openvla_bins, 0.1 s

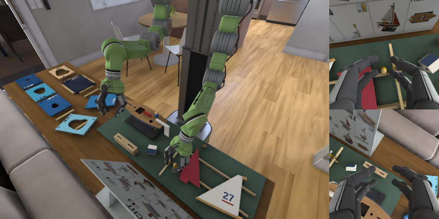R -232 10 680, -16 93 34, -99 -17 0, 37, tips 18 -26 147, 18 27 147, -18 26 146, -18 -26 146. L 38 246 697, -31 85 43, -66 -52 54, 25, tips 18 21 146, 18 -21 147, -18 -21 147, -18 22 146. Base. Camera 1452, -1 -72 -70

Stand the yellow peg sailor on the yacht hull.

128 128 128 128 128 128 74 128 128 128 128 128 128 128 128 128 128 128 128 128 129 129 128 128 128 11 128 128 128 128 128 128 128 128 128 128 128 128 128 128 128
